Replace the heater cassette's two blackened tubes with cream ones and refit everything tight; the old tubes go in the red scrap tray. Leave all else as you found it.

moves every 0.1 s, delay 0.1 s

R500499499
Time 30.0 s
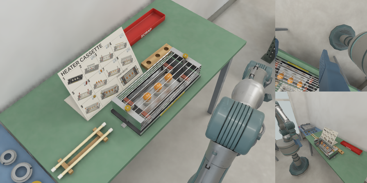C554 R597759407500600499454499411090e555649335

B500498499
B501493498
B502485496
B503477494
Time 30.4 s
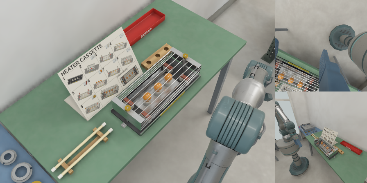C554 R598759408500600499453499412090e555649336

B503469492
B504462490
R500499499 B505455488
B505449487
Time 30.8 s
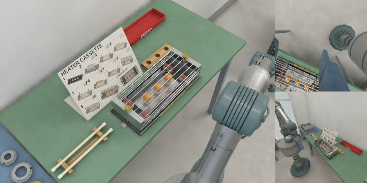C554 R605759419500600499451499413090e560649347

B505443485
B506438484
B507433482
B507429481
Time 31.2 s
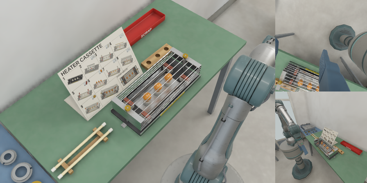C554 R619759439500600499447499415090e570649367

B507426480
B507425480
B508424480
B508423480
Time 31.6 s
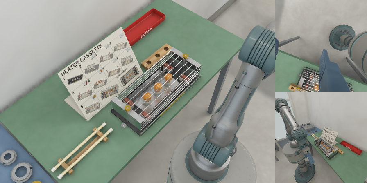C554 R638759462499600499443499418090e585649393

B507423480
B507424480
B507427481
B507430481
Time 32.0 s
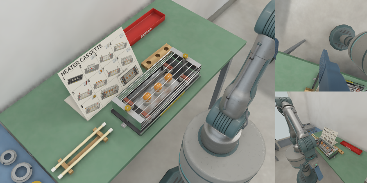C554 R659759486499600499438499421090e602649419

B506434482
B506438484
B506443485
B506448487
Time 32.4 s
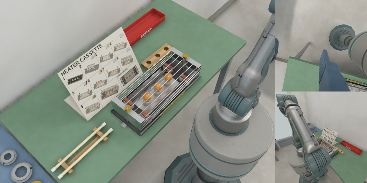C554 R677759504499600499434499424090e618649441

B505455488
B504462490
B503470492
B502477494
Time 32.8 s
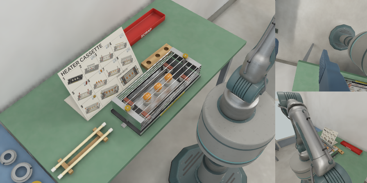C554 R690759517499600499432499427090e629649456

B502485496
B501492498
hold
hold
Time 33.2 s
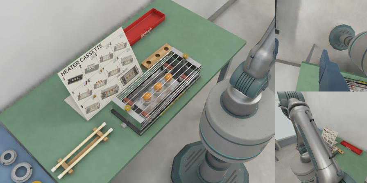C554 R694759520499600499431499427090e634649462

hold
hold
R493500500500505500500
R483500500501510500495
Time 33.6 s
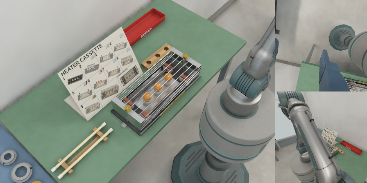C554 R693759520499600499430499429090e634649462

R469501501501518499500
R459503502501525500489
R448504504502533500500
R440505505502537500495
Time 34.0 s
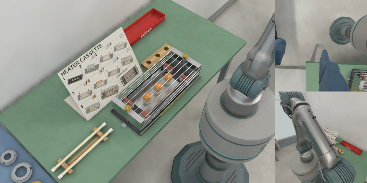C554 R678760521501600501410501456079e626647458

R435505505502540500500
R435506504503541501495
R435506504503541502500
R435505504504541502494
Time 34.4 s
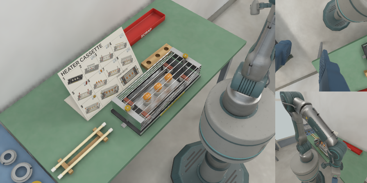C554 R655763523503600502400503505069e619646452

R435505505504541503500
R435505505504541503495
R435506505503540503500
R434506504503540503495
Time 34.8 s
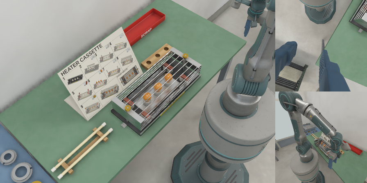C554 R626765526504600505424500564058e614645447

R434506504504541504500
R434505504504541504494
R435505504504541504500
R435505504504540504495
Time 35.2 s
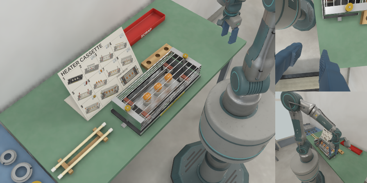C554 R603768528505600507464495593047e613645448

R435506504504540505500
R437505505504539505497
R444505504503535505500
R453504503503529504500
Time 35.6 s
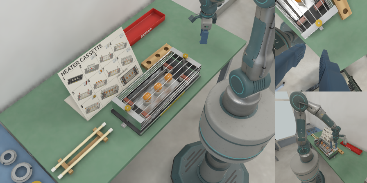C554 R578770530506599510520489597039e607646456

R467502502502521503500
R478501501501513503500
R490500500500507502500
R497499500500502501497
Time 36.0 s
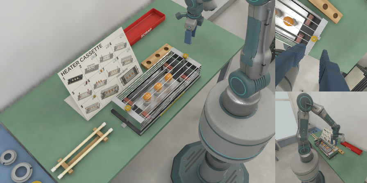C554 R565772531506599510546488588039e601648462

hold
hold
R500499499500500500497
hold
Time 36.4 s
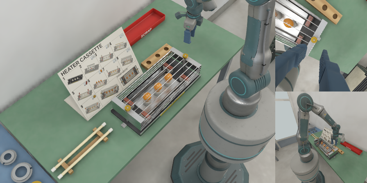C554 R565772531506599510546488588036e601648462

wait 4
R501498498
hold
hold
hold
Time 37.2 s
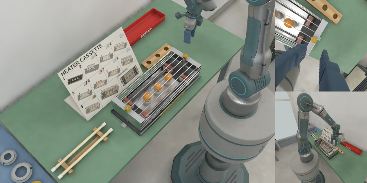C554 R565771531506599510546488588036e601648462

hold
R501503499e500504500
R501510499e500512500
R501519499e500520501
R500525499e498524502
R500528499e498525503
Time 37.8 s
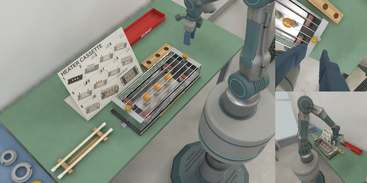C554 R565777531506599510546488588036e601654462

R500527499e498524503
R501523499e499523501
R501521499e500522500
R501520499e500522500
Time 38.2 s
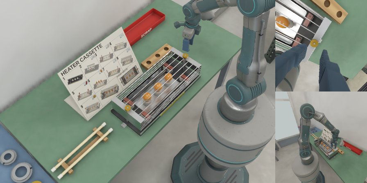C554 R565788531506599510546488588036e601664463

R500520499e500522500
R500517499e501522498
R500510499e502516497
R501502499
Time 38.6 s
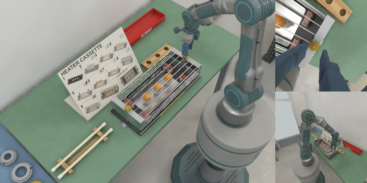C554 R565796531506599510546488588036e601673462

hold
hold
hold
hold
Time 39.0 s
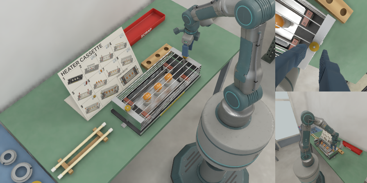C554 R565796531506599510546488588036e601673462

R498505499501500500500
R497512500
R497519501
R498521500
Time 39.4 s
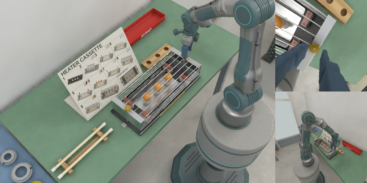C554 R564799531506599511546487588036e600673463

R499517498
R499511496
R499504496
hold
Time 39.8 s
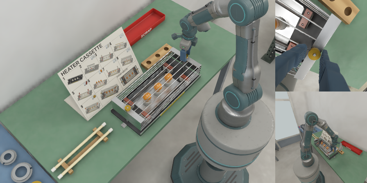C554 R563806531506599511546487588036e597675467

R500500498
R500500498500500500483
hold
hold
hold
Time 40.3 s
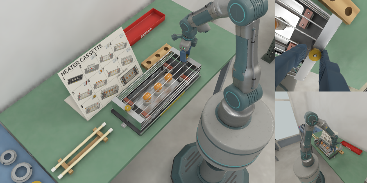C554 R563806531506599511546487588034e597675467

hold
hold
hold
hold
R497499499500476501500
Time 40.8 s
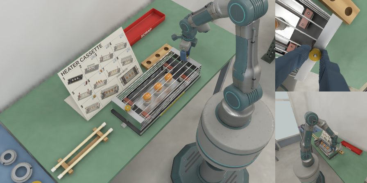C554 R563806531506599512546487588028e597675467

R494499500500453500500
R493499499500441500500
R493499498500441500500
R493499496500442500500
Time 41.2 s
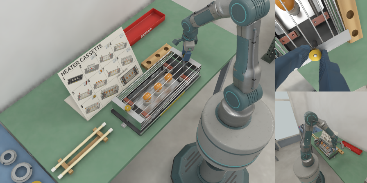C554 R561806531498599512487488598028e598674467

R494499495500442500500
R495499494500442500500
R496499493500442500500
R498499492500441500500
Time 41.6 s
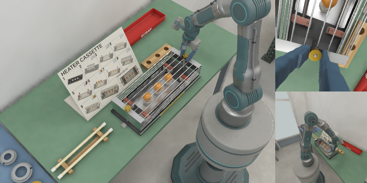C554 R558806529490599507419488558028e599674467

R499499491500440500500
R501499491500439500500
R503499492501439500500
R504499492501440500500
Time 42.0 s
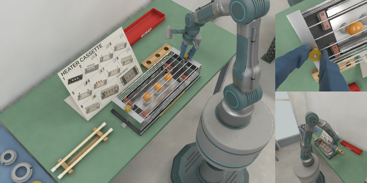C554 R558806526488599497403487478028e599675469

R505499493500440499500
R507499494500439499500
R507499496500439499500
R508499497500439500500
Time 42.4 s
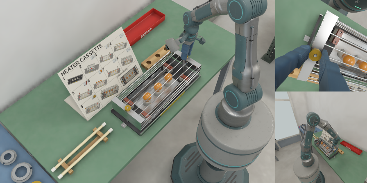C554 R560806524494599489454487412028e597676471

R508499499500440499500
R508499501501440499500
R507499502501440500500
R507499504500439500500
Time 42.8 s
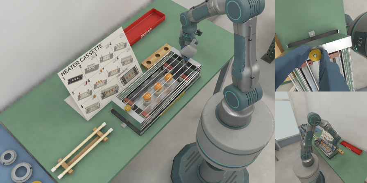C554 R563806524506599489545487412028e595676472

R506499505500439500500
R504499506501439500500
R503499507501440499500
R501499507501440499500
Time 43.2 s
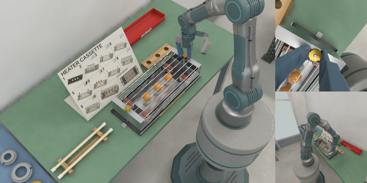C554 R565806526512599496593488467028e595676471

R499499507501440500510
R500498505501456500500
R501498502
R503497498501513500500
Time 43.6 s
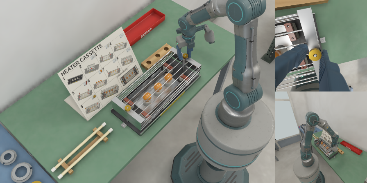C554 R565806529511599505593488536038e596675469

R505497493500542500500
R503497490500559500500
R500498489500564500500
R497499489499564500500
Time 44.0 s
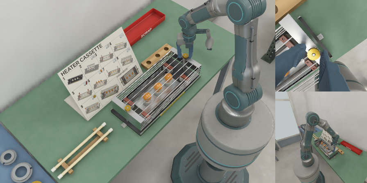C554 R566805526512599498597488478038e596675470

R495499490499564501500
R492499491499564501500
R491499493500563501500
R490499496500563500500
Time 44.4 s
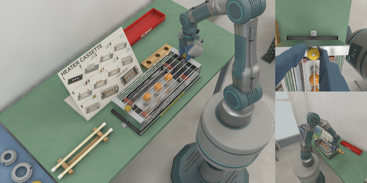C554 R564805523506599489542488410038e596676471

R490499499500563501500
R490499501500563501500
R491499503500563501500
R492500505500563501500
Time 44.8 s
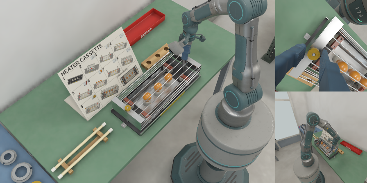C554 R559805523494599489447488416038e597675470

R494500507500563501481
R498500506500546501500
R502500504
R504500499501487500500
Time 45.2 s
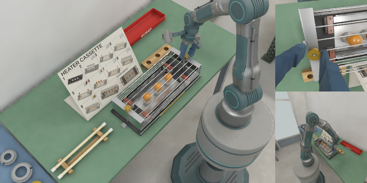C554 R558806526488599495408487464033e598675470

R505499495501458500500
R507499494500440499500
R508499495500436499500
R509499496500435499500
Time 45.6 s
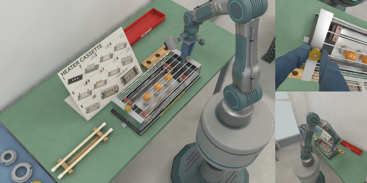C554 R560806524494599489452487413028e597676471

R509499498501436500500
R509499500501436500500
R509499502500436499500
R508499504500436499500
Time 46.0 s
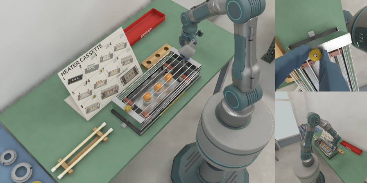C554 R563806524505599488539488409028e596676472

R506499505501436499500
R505499506501436499500
R503499507501436499500
R501499507500436499500
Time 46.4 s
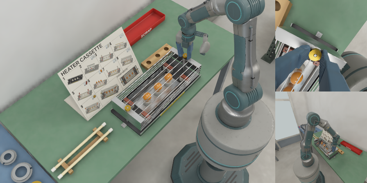C554 R565806526511599496592488463028e595676471

R500499507501437499500
R499499505501455499500
R499499502501479499500
hold
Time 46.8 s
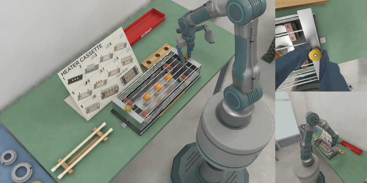C554 R565806528511599504593488534028e596675469

hold
R501499499501500500510
R503498499501504500500
R505497496500525500500
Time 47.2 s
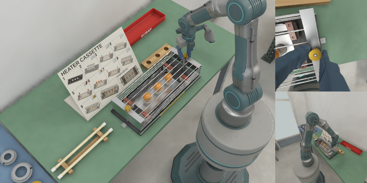C554 R565806529511599505593488536028e596675469

R505497492500548500500
R502498490500560500500
R499499489499563500500
R496499489499563500500
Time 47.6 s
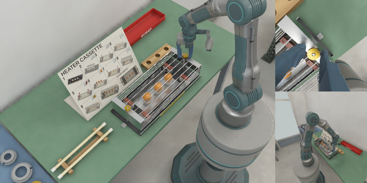C554 R566805526512599497595488472038e596675469

R494499490499563500500
R492499492500562500500
R491499495500562501500
R490499497500563501500
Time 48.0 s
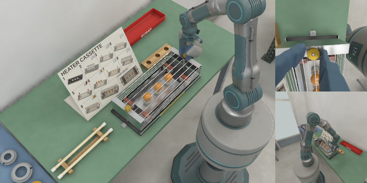C554 R563805523506599489538488408038e596676471

R490499499500563501500
R490499501500562501500
R491498503500562501500
R492498505500562501500
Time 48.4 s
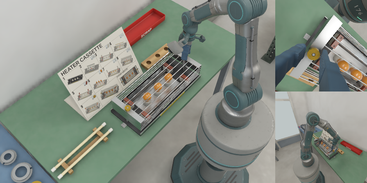C554 R559805523495599489453488412038e597675471

R494499507500563501500
R496499508500563501500
R498498509501563501500
R500498509501562501500
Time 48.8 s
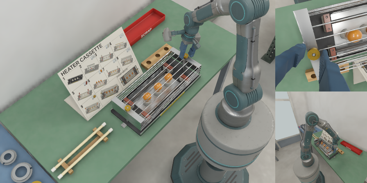C554 R557805527488599498401488492038e599675468

R502499509500562500500
R504499509500561500500
R505499508501560500500
R508498505501560500500
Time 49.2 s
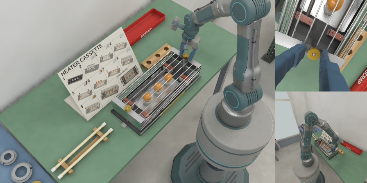C554 R558805530490599507423488563038e599674468

R509498504500560500500
R510499502500560500500
R510500500500560500500
R510500497500560500500
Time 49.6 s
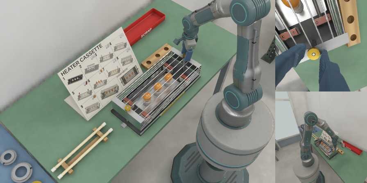C554 R561805532499599512496488599038e598674467

R510500495500561500481
R506501494500545499500
R501501495500521499500
R497500499500487499500
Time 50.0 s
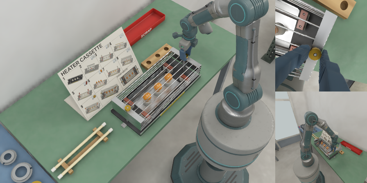C554 R564806530507599510561488578028e597674467

R494500501500459500500
R492500501500442500500
R492500499500439500500
R492500497500440500500
